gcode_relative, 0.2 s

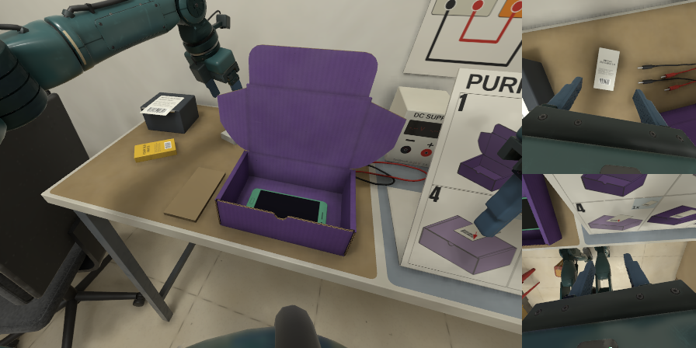R 295 -245 161, 0 0 -100, 0 -100 0, 50. L 659 157 128, 32 -22 -92, -56 -83 0, 89. Base. Head 7 41. Camera 113 10 365, 75 9 -66, 12 -99 0

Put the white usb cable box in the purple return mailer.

T2 G91 G1 X12.5 Y-5.0 Z-17.4 A-0.7 B-0.6 C2.9 S88.5
